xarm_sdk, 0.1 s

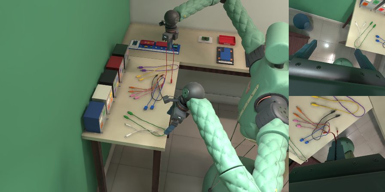R 615 -328 272, -1 0 -100, -47 -88 0, 2. L 554 358 342, 42 0 -91, 0 -100 0, 110. Base. Camera 519 1299 1366, 11 -72 -68, -99 -16 1
right.set_servo_cartesian([615.1, -328.0, 272.4, 179.9, 0.3, -28.2])
right.set_gripper_position(14)
left.set_servo_cartesian([553.6, 357.9, 341.8, 179.8, -24.9, 0.0])
left.set_gripper_position(850)
base.move(0.0, 0.0, 0.0)

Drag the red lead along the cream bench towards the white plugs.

right.set_servo_cartesian([610.7, -341.4, 240.2, 179.8, 0.2, -28.2])
right.set_gripper_position(0)
left.set_servo_cartesian([553.8, 358.3, 341.2, 179.7, -24.9, 0.0])
